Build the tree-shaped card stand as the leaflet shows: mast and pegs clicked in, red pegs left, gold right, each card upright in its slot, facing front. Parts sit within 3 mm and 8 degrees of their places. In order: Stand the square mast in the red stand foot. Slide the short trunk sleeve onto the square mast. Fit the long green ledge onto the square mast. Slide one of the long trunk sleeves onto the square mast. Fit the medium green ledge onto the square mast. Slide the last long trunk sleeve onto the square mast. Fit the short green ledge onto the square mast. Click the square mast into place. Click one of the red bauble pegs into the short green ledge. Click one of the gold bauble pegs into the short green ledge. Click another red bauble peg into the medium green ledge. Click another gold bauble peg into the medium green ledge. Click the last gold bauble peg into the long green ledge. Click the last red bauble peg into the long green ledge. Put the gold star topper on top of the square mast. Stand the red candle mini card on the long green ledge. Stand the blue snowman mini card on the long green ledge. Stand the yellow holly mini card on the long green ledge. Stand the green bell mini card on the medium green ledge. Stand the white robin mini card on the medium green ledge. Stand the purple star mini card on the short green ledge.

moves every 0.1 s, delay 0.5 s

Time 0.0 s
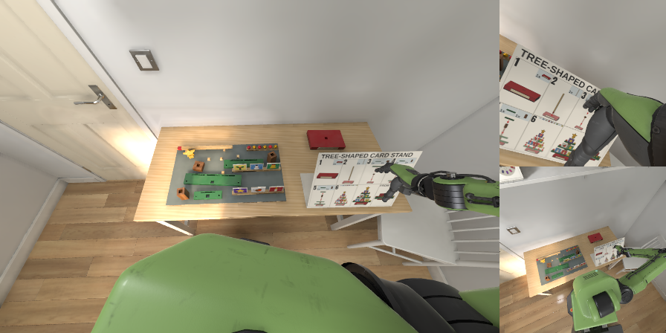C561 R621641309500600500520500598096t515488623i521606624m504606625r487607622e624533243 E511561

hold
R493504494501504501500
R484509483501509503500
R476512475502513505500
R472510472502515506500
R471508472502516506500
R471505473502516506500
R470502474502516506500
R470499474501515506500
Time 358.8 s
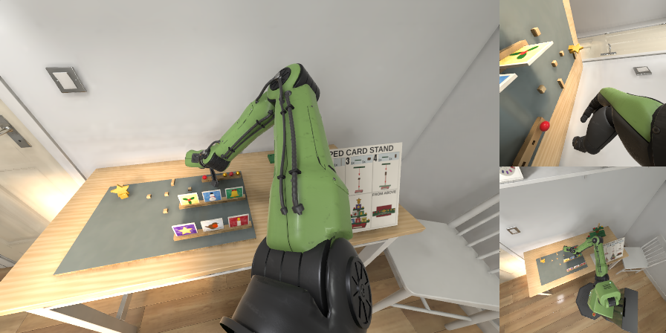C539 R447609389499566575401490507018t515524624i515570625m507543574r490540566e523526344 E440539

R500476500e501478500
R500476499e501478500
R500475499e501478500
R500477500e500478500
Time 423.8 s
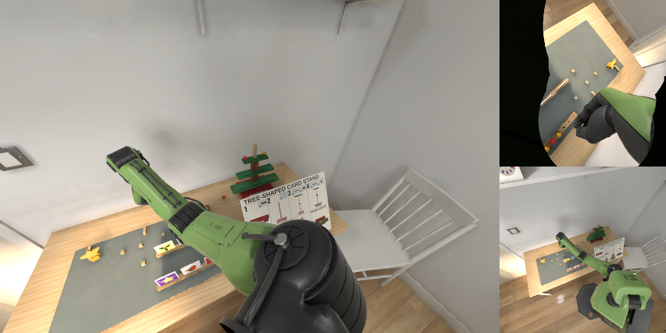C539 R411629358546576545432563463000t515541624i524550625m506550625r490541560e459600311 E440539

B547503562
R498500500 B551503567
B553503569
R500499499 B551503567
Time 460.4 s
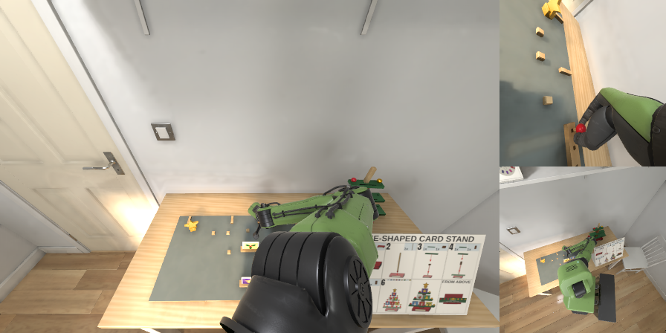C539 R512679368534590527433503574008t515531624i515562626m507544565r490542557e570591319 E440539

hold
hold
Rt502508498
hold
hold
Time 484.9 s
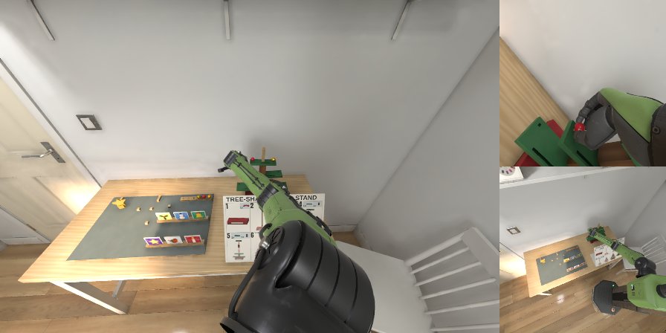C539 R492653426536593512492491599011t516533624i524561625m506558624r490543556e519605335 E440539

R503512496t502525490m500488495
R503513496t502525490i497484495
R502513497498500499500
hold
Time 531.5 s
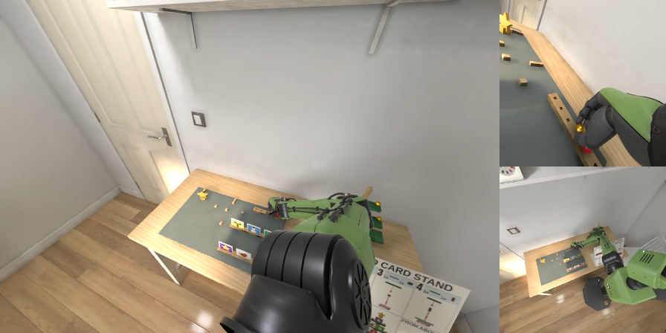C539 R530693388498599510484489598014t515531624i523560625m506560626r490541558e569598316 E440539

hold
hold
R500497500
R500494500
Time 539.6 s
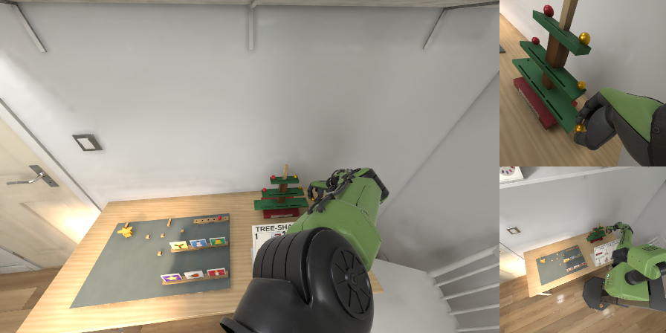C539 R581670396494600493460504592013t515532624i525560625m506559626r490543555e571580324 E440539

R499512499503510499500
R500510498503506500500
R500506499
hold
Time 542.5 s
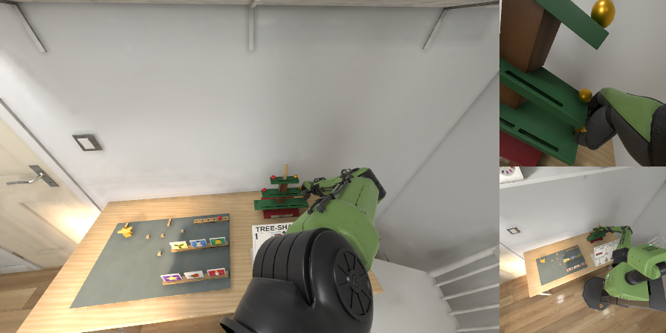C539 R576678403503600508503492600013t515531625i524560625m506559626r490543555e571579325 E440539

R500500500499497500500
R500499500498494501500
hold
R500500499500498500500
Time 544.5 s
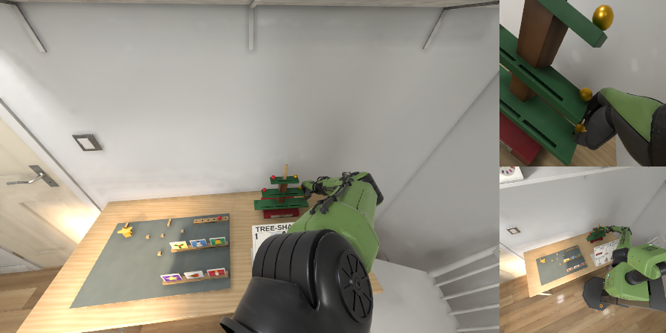C539 R576678403501600506484494598013t515531624i524560625m506559626r490543555e571583324 E440539

R501502500
R501503499501500501500
R501503499501500502500
R500503499501500502500t501510498i499495499
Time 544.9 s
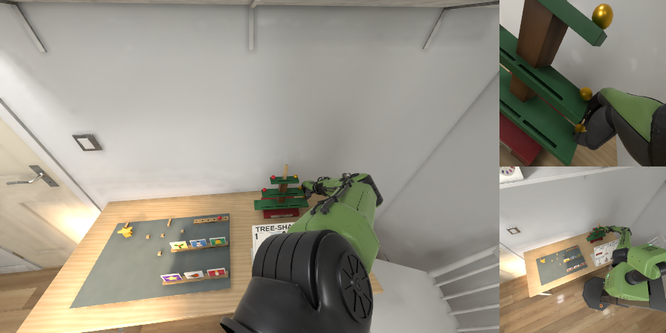C539 R576678403500600507483493598013t515531624i524560625m506559626r490543555e571584323 E440539

R500503499501500501500
R500502500
Rt501510497
Rt501511496m500495497
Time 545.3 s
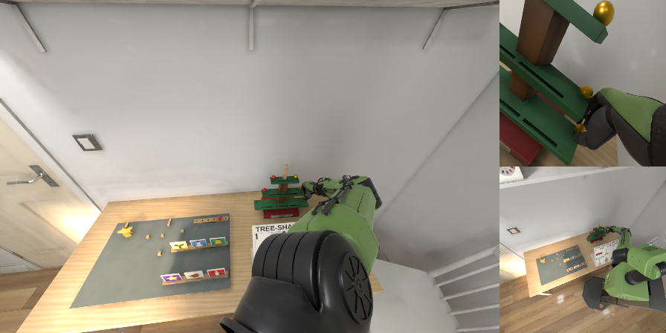C539 R577679403499600508484492598013t515531624i524560625m506559626r490543555e571586322 E440539

hold
Rt501511497
Rt501513497i498493498m500494498r500500501
R501502499501500501500t502519494i498490497m500491496
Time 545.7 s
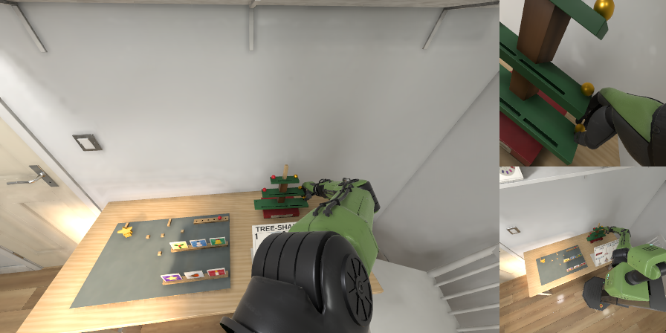C539 R577680403498600509484491598013t515531625i524560625m506559626r490543555e570587322 E440539

R501504499t502520493i498490496m500490496
R500505499501500501500t502522492i498488496m500489495
R500504499501500501500t502524491i497487495m500488494
R500504499t503527490i497486495m500487494
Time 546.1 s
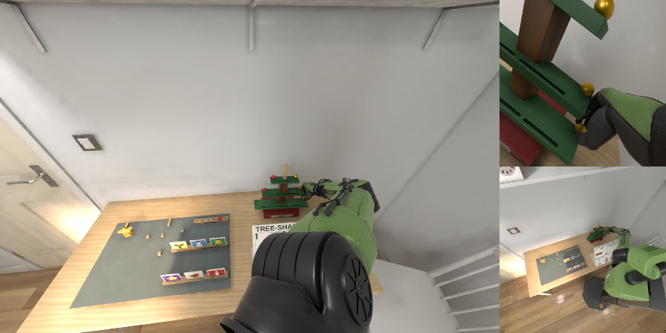C539 R577680403498600509484491598013t515532624i524560625m506559625r490543555e570588322 E440539

R500504499t503528488m499486493
Rt503528489
Rr500500499
hold
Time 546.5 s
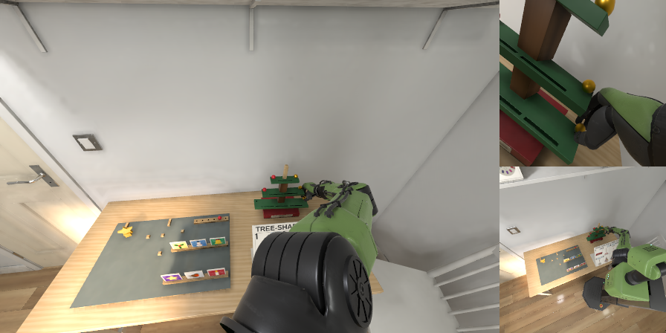C539 R577681403496599510484489598012t515532624i525560625m506559625r490543556e570590321 E440539

hold
R500503499500501500500i496485494m501488494
R499503499
R499504499
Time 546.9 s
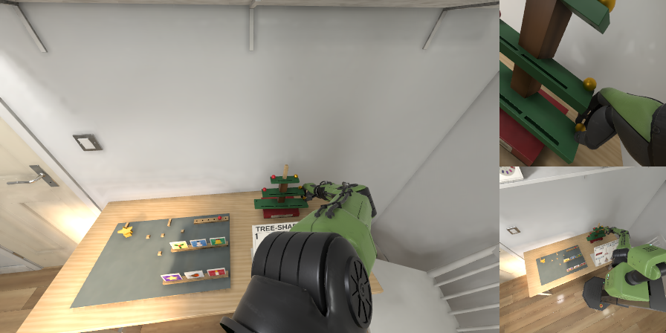C539 R577682403496599511484489598011t515533624i525560625m505558625r490543556e570591321 E440539

R500505498
R500505498501501501500
R499505499
R499505499500500500500
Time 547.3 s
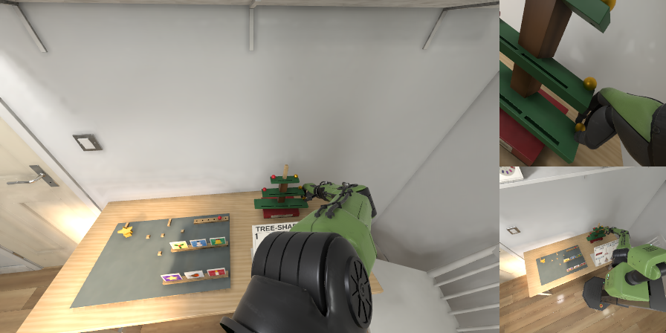C539 R577682403496599511485489598011t515533624i524560625m506558625r490543555e570591321 E440539

R499505500500499499500
hold
hold
hold
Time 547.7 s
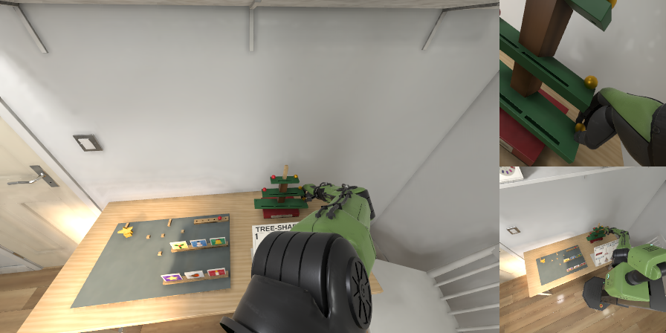C539 R577683403495599512486487598012t516533624i524560625m506558625r490543555e569593320 E440539

R500506500500500501500
R501508499501500502500
R500508499501501502500
R500509499t502528488i497486494m499486493
hold
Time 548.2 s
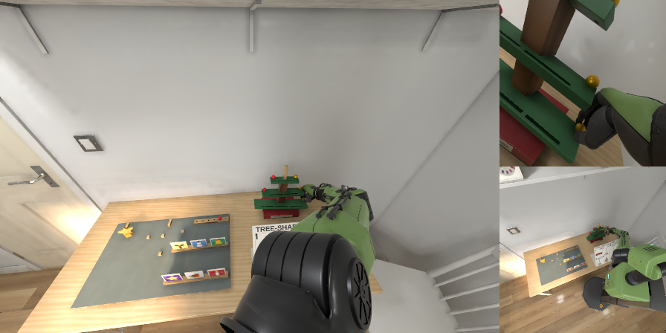C539 R577684403496599513485487598011t516533624i524560625m506558625r490543555e569593320 E440539

R499510501
hold
R499510501501500500500
hold
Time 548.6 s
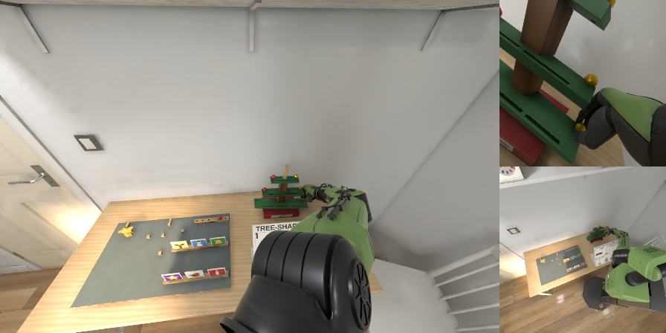C539 R577683404494599514486486598011t516533624i524560625m506558625r490543555e568595321 E440539

hold
hold
R499503503499499498500t502524491i498486496m501488495
R499498504498498497500t502522492i498487496m501489495
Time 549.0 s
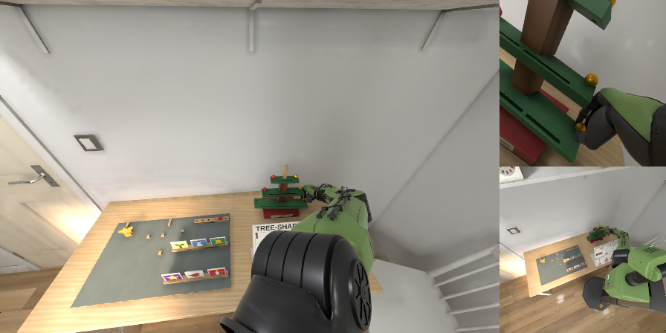C539 R577684403495599514486486598011t516534624i524561625m505558625r490543555e568595321 E440539

R498496505499498497500t501520493i498488496m501490495
R497495502499499497500t501520493i498490496m500490495
R498495501i498490497m500491496
R499496501499500499500t501519494i498491497
hold
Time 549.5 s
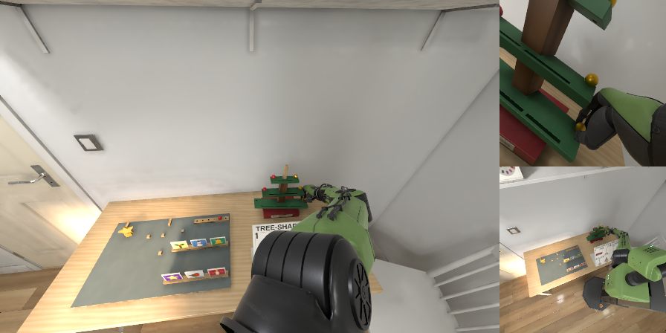C539 R577683403496599512484488598011t516533624i524561626m505558625r490543555e569592321 E440539

hold
R499499500
hold
hold
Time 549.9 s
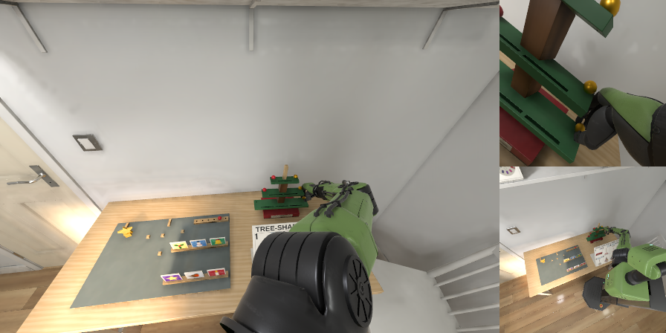C539 R577681403499599510483490598012t516532624i525560626m506558625r490543555e570589321 E440539

hold
Rt501509497i499496499m500496498
Rt500501500i500500501m500499500
Rt500498500i500502500m500501500
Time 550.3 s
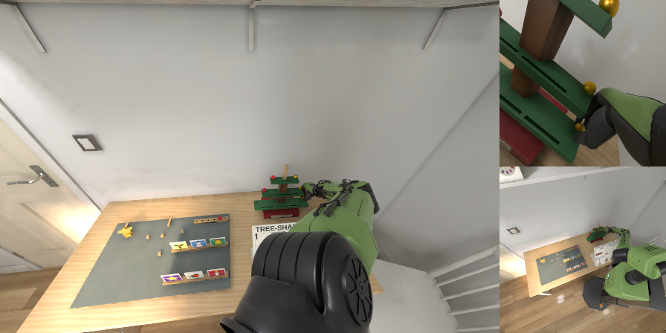C539 R576681403500600510483490598012t516532624i525560626m506558625r490543555e570588321 E440539

Rt500497500i500503500m500503500
Rt500497500i500504499m500504500
Rt500493500i500507500m500510500r500499503
Rt499495500i499506500r500498506
Rm500505500r500497507
Rr500498506
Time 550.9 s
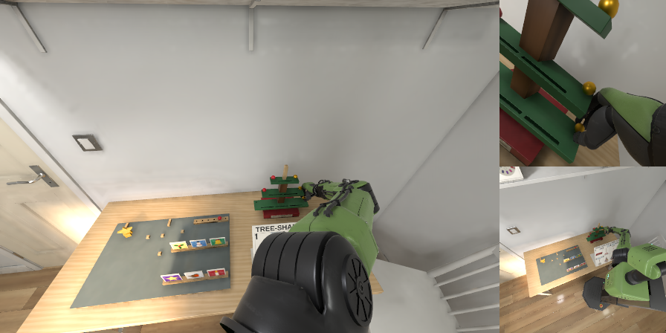C539 R576681403500600510483490598016t516530625i525562626m506560626r490543555e570588321 E440539

Ri499500500r500500505
hold
hold
R500490500497499501500t500501500r500500501
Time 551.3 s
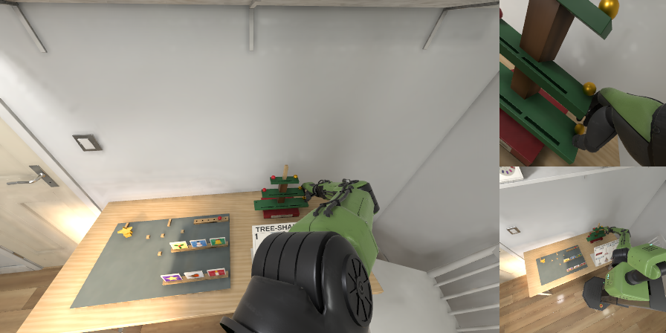C539 R576681403500600510483490598030t516524625i525569626m506569626r490541559e570588321 E440539

R500480501494498501500
R500471502491496503500
R498466503489494504500
R490462510491490502500
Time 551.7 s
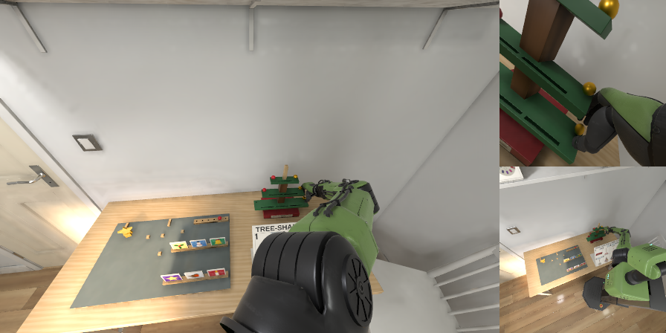C539 R576681403500600510483490598031t515524625i523569626m506569626r490540565e570588321 E440539

R479460517494486499500
R469464522497484496500
R461471523500483494500
R456477522502483494500
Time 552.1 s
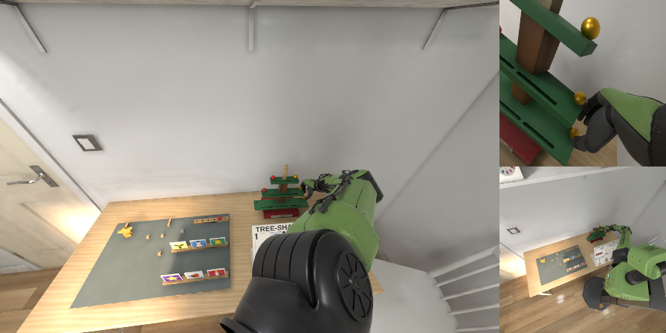C539 R576672403496600500478499598030t515525625i523569626m506569626r490540566e570577327 E440539

R453481519503483494500
R450486514503484495500
R449490510503485496500
R448494504503486498500
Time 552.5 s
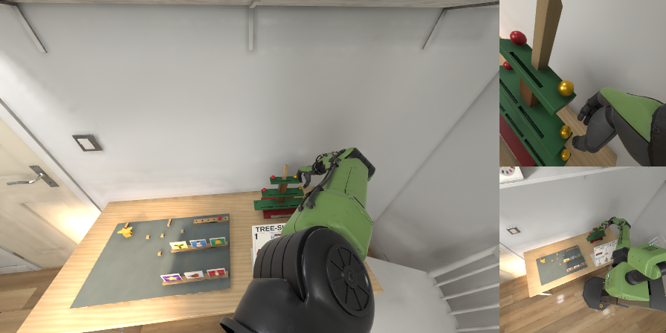C539 R566656411500600492459508591030t515525625i523569626m506569626r490540566e561567336 E440539

R447496499502487499500
R448499493500488501500
R450502487499490502500
R451504481498492504500
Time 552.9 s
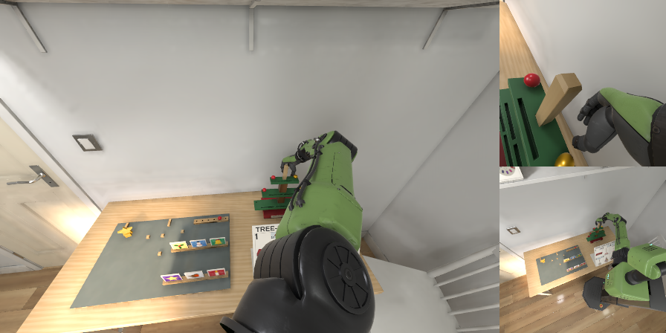C539 R546649419510599497438509578030t516525625i523569626m506569626r490540566e551560342 E440539

R454505477497495506500
R457507474497499508500
R462507474498503509500
R474507482500508510500
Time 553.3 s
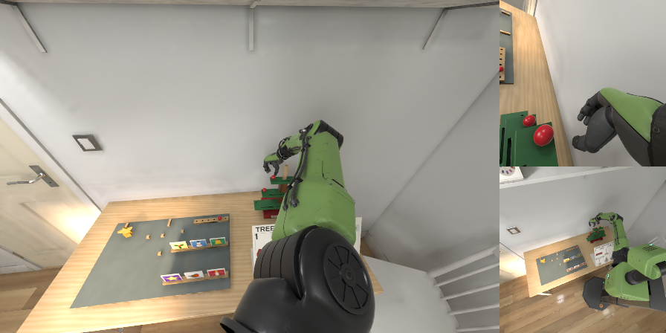C539 R524648418511599500425508565030t516525625i523569626m506569626r490540566e544555345 E440539

R487506492503513509500
R500506502505515507500
R508505509507516505500
R513504512508517503500
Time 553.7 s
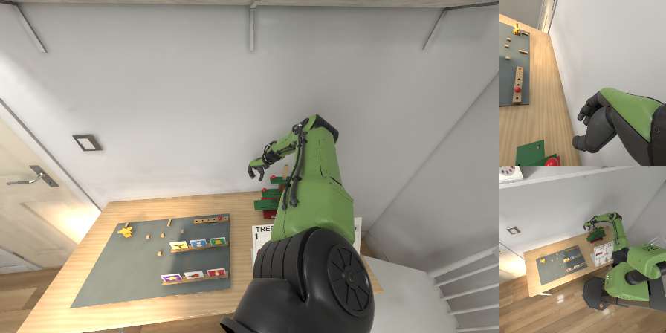C539 R504651408502600497421504561030t516525625i523569626m506569626r490540566e543554345 E440539

R515504513508517502500
R512501512508516501500
R508498511509514501500
R504497506506509500500
